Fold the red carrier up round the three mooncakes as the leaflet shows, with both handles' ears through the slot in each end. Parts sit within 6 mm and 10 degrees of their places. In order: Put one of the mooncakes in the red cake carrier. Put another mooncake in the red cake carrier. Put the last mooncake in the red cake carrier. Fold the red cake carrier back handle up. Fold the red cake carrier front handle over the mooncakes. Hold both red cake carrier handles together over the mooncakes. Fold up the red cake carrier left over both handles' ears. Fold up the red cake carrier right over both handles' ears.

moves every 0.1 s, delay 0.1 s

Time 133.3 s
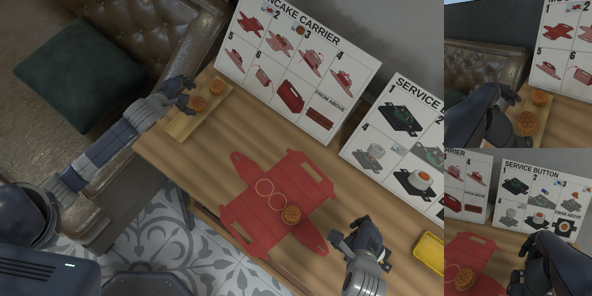C568 R574786312473591532576500565014t518526606i517568607m506544574r490540566l479539559e542765208 L480806412553585509510504401066t515493624i524412626m506412626r490460566l479461559e396793336

L505515501
L506512501
L506511500
L505510500
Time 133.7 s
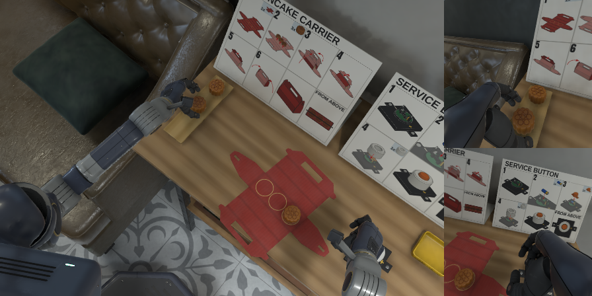C568 R574786312473591532576500565014t518526606i517568607m506544574r490540566l479539559e542765208 L482812412553585509510504401066t515493624i524412626m506412626r490460566l479461559e397794335

L503505500
hold
hold
Lt500496500i500503500m500504500
Lt500488500i500511500m500512500
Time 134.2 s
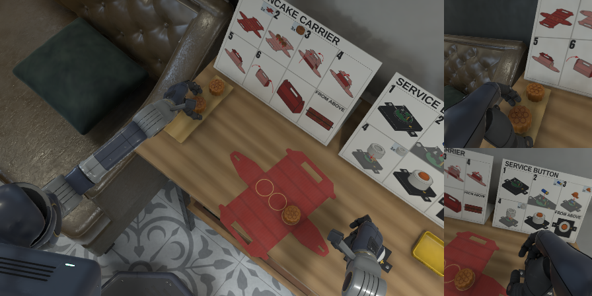C568 R574786312473591532576500565014t518526606i517568607m506544574r490540566l479539559e542765208 L484815412553585509510504401066t515493624i524413626m506412626r490460566l479461559e398794335

Li500511500m500512500
Lt500489500i500512500m500512500
Lt500492500i500506500m500506500
Lt500503500i500502500m500500499
